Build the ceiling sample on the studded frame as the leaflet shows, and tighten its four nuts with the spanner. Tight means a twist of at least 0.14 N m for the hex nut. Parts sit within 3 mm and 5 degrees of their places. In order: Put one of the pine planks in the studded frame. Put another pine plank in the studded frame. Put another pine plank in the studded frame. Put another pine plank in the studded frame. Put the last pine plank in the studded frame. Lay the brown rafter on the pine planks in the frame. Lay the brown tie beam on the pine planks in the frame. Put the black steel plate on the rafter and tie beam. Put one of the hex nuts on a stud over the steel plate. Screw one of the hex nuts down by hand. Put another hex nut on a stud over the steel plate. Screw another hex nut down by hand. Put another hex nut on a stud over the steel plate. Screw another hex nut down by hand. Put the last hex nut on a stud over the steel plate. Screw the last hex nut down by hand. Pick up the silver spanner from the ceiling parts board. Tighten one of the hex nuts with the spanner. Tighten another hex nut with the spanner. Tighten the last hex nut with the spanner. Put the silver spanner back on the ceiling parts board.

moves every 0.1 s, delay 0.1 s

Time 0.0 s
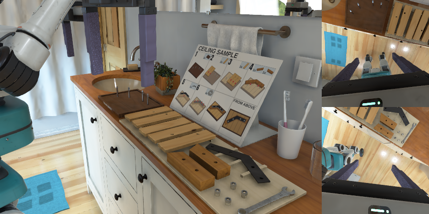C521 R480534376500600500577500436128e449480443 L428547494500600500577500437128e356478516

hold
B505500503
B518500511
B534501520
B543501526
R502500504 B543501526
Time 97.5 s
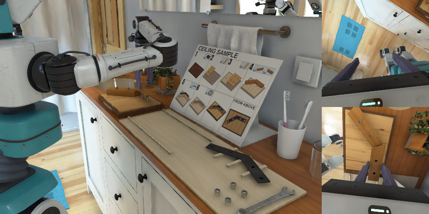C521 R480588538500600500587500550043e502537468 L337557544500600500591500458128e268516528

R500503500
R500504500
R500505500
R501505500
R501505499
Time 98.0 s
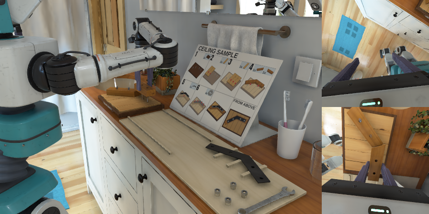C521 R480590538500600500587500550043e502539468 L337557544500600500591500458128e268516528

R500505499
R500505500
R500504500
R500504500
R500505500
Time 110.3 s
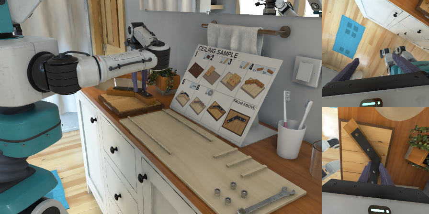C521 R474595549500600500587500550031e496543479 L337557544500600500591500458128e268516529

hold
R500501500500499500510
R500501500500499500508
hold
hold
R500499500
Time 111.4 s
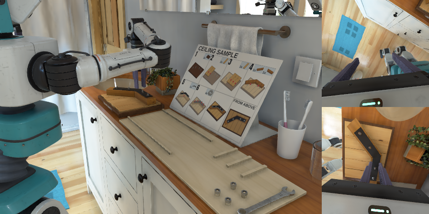C521 R476589543501600500585499552024e500541472 L337557545500600500591499458128e268516529

R518500450500495501500e523502453
R518500449499495501500e520502450
R518500449499495500500e515503452
R517500448499495500500e511501450
R518500448499495500500
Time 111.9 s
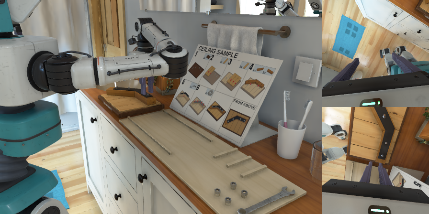C521 R486589516501600501580499559024e510542444 L337557544500600500591499458128e268516529

R518500448499495501500
R518500448499495501500
R518500449499496500500
R517500449499496500500
R517500449499495500500
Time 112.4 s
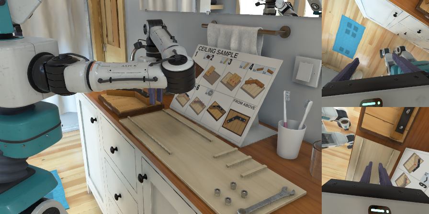C521 R496589487500600501575499566024e509544413 L337557544500600500591499458128e268516529

R518500449499495500500
R518500449499495500500
R518500449499495500500
R518500449499495500500
R517501449499496500500e468496460
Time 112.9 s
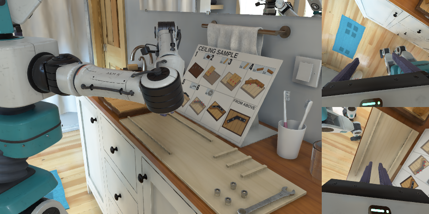C521 R505589459500600501568499573024e495545385 L337557544500600500591499458128e268516529

R517501449499496500500e464487462
R518500450499495500500e461479464
R518499450499495500500e462477471
R518499449499495500500e465483477
R518499449500495499500e468493481
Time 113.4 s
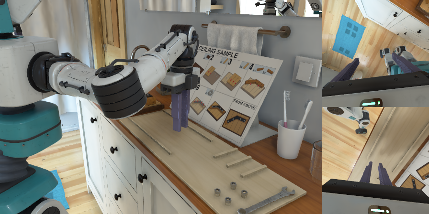C521 R515589430499600500562500579024e474536367 L337557544500600500591500458128e268516529

R518500449500495499500e474502485
R518500449499495500500
R518501450499495500500
R518503450499496499500
R517507451499496499500
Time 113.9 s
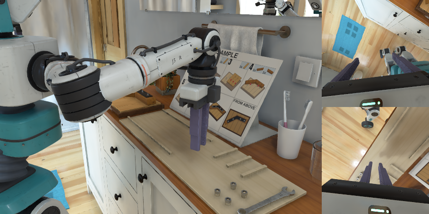C521 R525589402500600500554500584024e463537361 L337557544500600500591500458128e268516529

R515516457500497500500
R513523465500498500500
R509523476
R505518486
R502510494499500499500
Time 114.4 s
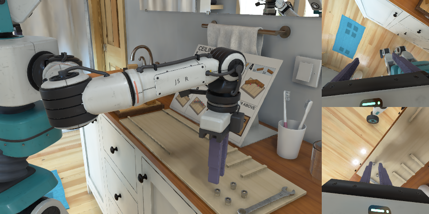C521 R531599383499600501551499586024e460540360 L337557544500600500591500458128e268516529

R501503499
hold
hold
R500505501500500500497
R500510501
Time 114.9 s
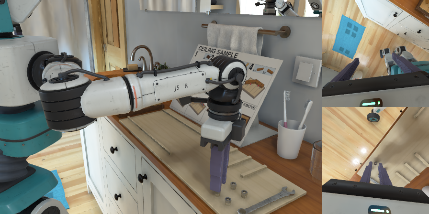C521 R532601382500600500551500586024e460540360 L337557544500600500591500458128e268516529

R501510500
R501508500
hold
hold
R500500500500500500497
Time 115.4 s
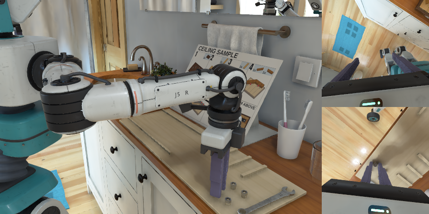C521 R532605382500600500551500586021e460541360 L337557544500600500591500458128e268516529

hold
R500500500500500500497
hold
R500500500500500500497
hold
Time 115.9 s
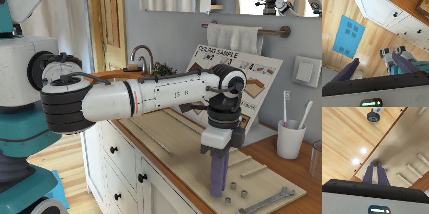C521 R532605382500600500551500586013e460541360 L337557544500600500591500458128e268516529

R500500500500500500497
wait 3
R500490500
R500478501e502497501
R498467505500498500500
R494463511500496500500
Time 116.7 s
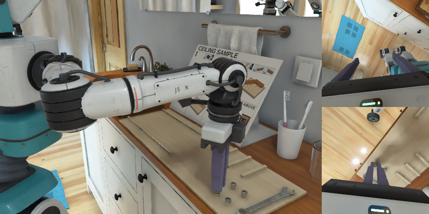C521 R532598383500600500550500586013e461539360 L337557544500600500591500458128e268516529

R487473525500491500500
R481487539500487500500
R478495545500485501500
R477499546500485501500
R477501547500484501500
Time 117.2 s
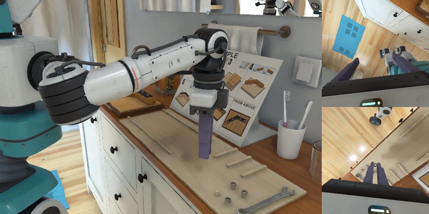C521 R523588401500600500531500595013e462537361 L337557544500600500591500458128e268516529

R478501547501484500500
R478500547501484500500
R477500547501484501500e519491511
R477500548501485501500
R477501548501485501500
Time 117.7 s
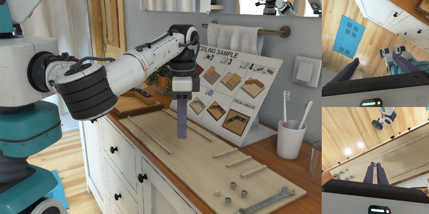C521 R511588426501600499501501600013e472534366 L337557544500600500591500458128e268516529

R478501547501484501500
R478500547501484501500
R477500547500484500500
R477500547500484500500
R478500547501485501500
